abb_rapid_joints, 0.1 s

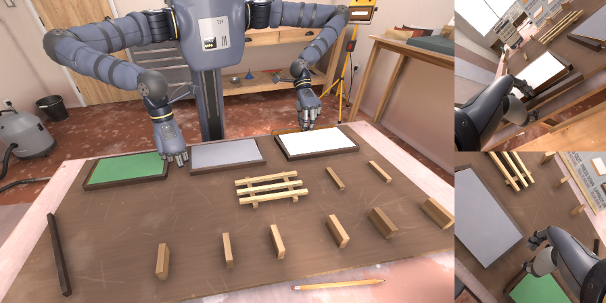R joints 90 57 -104 103 79 -68 43, 499 -274 79, -43 -4 -90, 90 9 -43, 31, tips 15 24 125, 24 70 125, 6 70 125, -10 40 66, -21 39 59. L joints 81 65 -115 127 11 -49 86, 474 217 36, 18 -4 -98, -96 22 -18, 35, tips 14 -24 124, 24 -70 125, 7 -76 126, -10 -41 65, -22 -39 59. Torso joints 631. Base. Camera 1025 -285 482, -74 24 -63, 36 93 -6
T_ROB_R: MoveAbsJ [90.5,57.0,-104.0,102.5,79.3,-68.1,42.7], vmax, fine, tool0;
T_ROB_R: g_MoveTo 31.1;
T_ROB_R: Set_thumb [15.1,23.9,124.6];
T_ROB_R: Set_index [23.6,69.7,125.1];
T_ROB_R: Set_middle [5.9,70.3,125.0];
T_ROB_R: Set_ring [-10.0,39.9,65.9];
T_ROB_R: Set_little [-21.4,38.7,59.3];
T_ROB_L: MoveAbsJ [80.6,64.7,-115.5,126.9,11.4,-49.4,86.0], vmax, fine, tool0;
T_ROB_L: g_MoveTo 34.5;
T_ROB_L: Set_thumb [14.5,-23.7,124.2];
T_ROB_L: Set_index [23.9,-70.0,125.5];
T_ROB_L: Set_middle [6.9,-76.4,125.7];
T_ROB_L: Set_ring [-9.9,-40.5,65.4];
T_ROB_L: Set_little [-21.6,-39.3,59.1];
Set_torso [631.5];
Set_base [0.0,0.0,0.0];

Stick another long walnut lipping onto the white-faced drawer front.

T_ROB_R: g_MoveTo 30.5;
T_ROB_R: Set_thumb [14.9,24.1,124.6];
T_ROB_R: Set_index [23.4,69.6,125.7];
T_ROB_R: Set_little [-21.2,38.6,59.3];
T_ROB_L: MoveAbsJ [77.6,66.0,-114.2,127.8,3.8,-49.3,89.8], vmax, fine, tool0;
T_ROB_L: g_MoveTo 36.2;
T_ROB_L: Set_thumb [14.6,-23.7,124.2];
T_ROB_L: Set_index [23.9,-70.1,125.5];
T_ROB_L: Set_middle [6.9,-78.4,126.8];
T_ROB_L: Set_ring [-9.9,-39.7,66.0];
T_ROB_L: Set_little [-21.4,-39.4,58.5];
